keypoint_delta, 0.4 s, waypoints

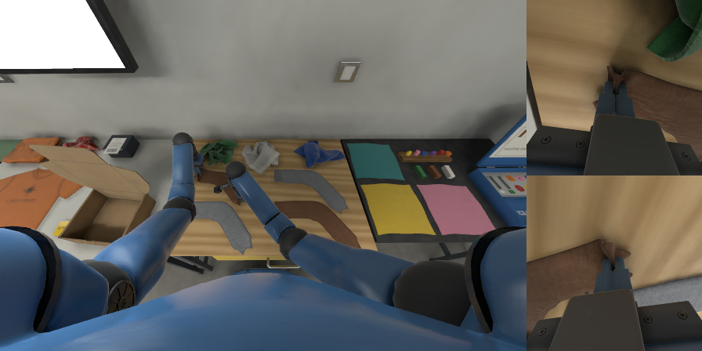R -102 748 376, -1 100 1, 49 1 -87, 5. L -334 749 526, 0 100 1, 100 0 -3, 5. Base. Head 0 56. Camera 1571, 0 83 56, 100 0 0

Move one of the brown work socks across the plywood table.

R533420485489492541485499550 L533419489505499529496499529 B500500500
